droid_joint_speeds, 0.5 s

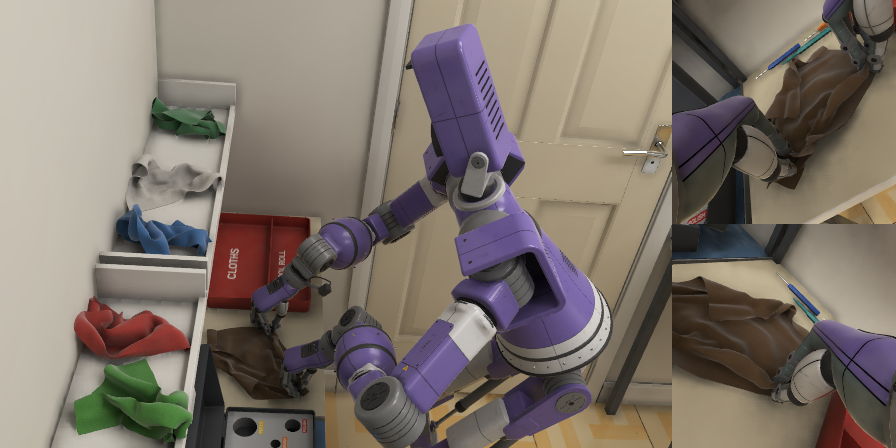R joints 52 27 -46 111 15 -74 35, 486 -59 16, 0 0 -100, 96 29 0, 0, tips 14 36 126, 21 50 125, 3 52 126, -13 47 121. L joints 87 46 -101 127 9 -80 96, 417 103 17, 5 0 -100, -100 -1 -5, 0, tips 15 -38 126, 21 -52 126, 3 -51 127, -12 -47 122. Torso joints 376. Base. Camera 472 1266 1305, -7 -80 -59, -100 1 9

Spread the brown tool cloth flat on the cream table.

[0.00, 0.00, 0.00, 0.00, 0.00, 0.00, 0.00, 1.00, 0.005, 0.041, -0.013, -0.002, -0.023, -0.008, 0.001, -0.003, -0.004, 0.000, 0.000, 0.000, 0.00, 0.00, 0.00, -0.01, 0.00, 0.00, 0.00, 0.99, 0.003, -0.029, -0.011, -0.003, 0.019, -0.009, 0.001, 0.012, -0.006, 0.000, 0.000, 0.000, 0.000, 0.000, 0.000, 0.000]
